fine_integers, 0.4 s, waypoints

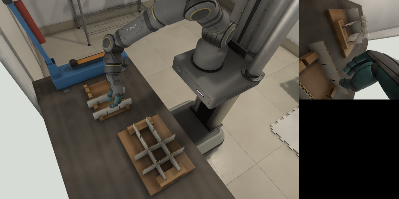R 527 -9 874, 47 0 -88, 0 100 0, 17, tips 12 25 104, 18 54 105, 4 54 105. Base. Camera 649 436 1503, -33 -49 -80, -86 51 5
52704,-933,87433,74,26553,32,1656,1237,2453,10411,1815,5368,10545,375,5369,10506,0,0,0

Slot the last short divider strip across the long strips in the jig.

52653,-938,84167,81,26542,3,1700,1237,2464,10411,1817,5362,10546,377,5375,10503,8,-2,0
